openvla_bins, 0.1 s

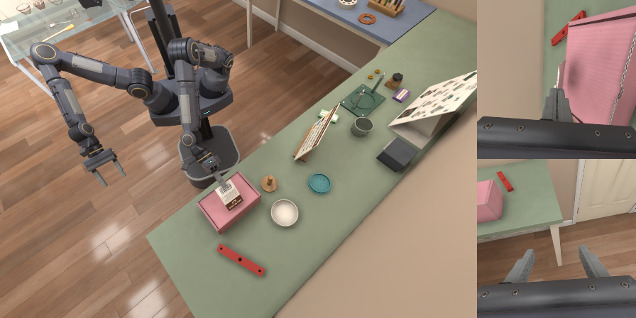R -526 85 948, 45 86 25, -84 50 -21, 71. L -63 103 910, 55 83 10, -25 6 97, 0. Base. Camera 1028, -5 -47 -88

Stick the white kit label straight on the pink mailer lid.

128 128 128 128 128 128 164 127 132 135 128 128 128 0 128 128 128
